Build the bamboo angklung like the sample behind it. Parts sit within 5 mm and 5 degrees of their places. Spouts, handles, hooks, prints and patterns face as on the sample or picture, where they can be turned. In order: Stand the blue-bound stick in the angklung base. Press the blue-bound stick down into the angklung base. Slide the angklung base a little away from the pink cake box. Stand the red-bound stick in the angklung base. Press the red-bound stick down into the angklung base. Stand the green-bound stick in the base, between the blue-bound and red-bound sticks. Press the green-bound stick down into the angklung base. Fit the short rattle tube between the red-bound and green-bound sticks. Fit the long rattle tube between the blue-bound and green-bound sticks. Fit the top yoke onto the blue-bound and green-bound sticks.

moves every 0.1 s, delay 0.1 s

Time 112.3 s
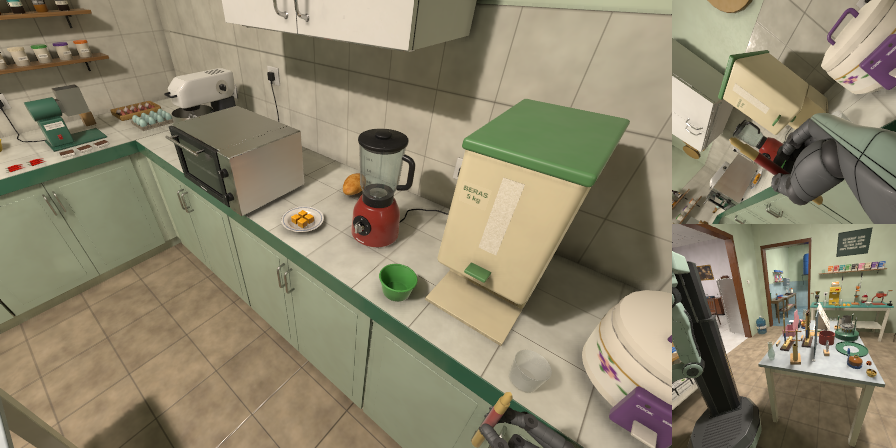C538 R564643302426499567567502574009t520541648i531569650m509570649r487552568e503669236 E509538

B454503435
B455503436
B456503438
B458503440
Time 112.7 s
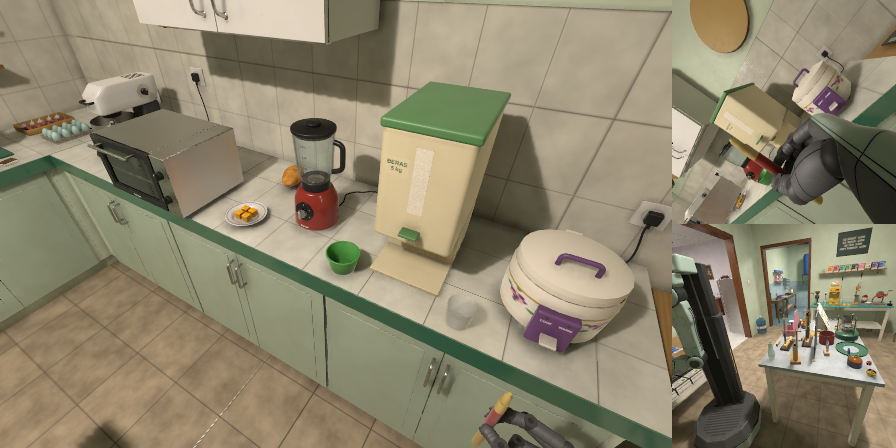C538 R564643302426499567567502574009t520541648i531569650m509570649r487552568e503669236 E509538

B459503442
B461503445
B463503449
B466503452
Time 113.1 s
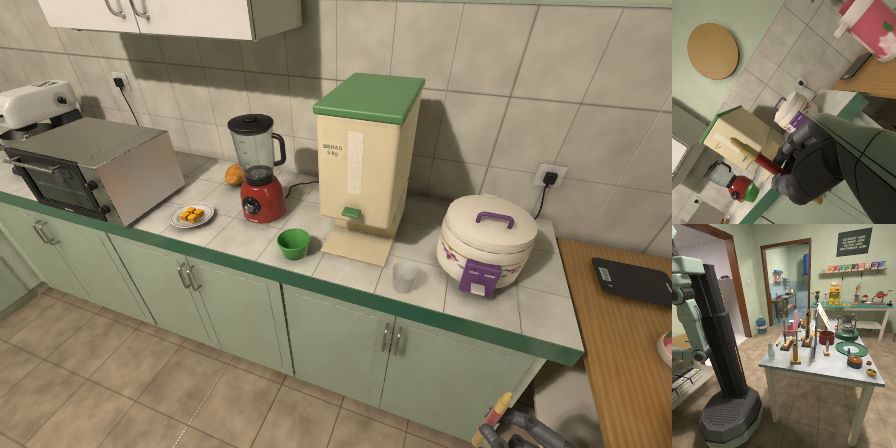C538 R564643302426499567567502574009t520541648i531569650m509570649r487552568e503669236 E509538

B467502456
B469502460
B472502463
B474502466
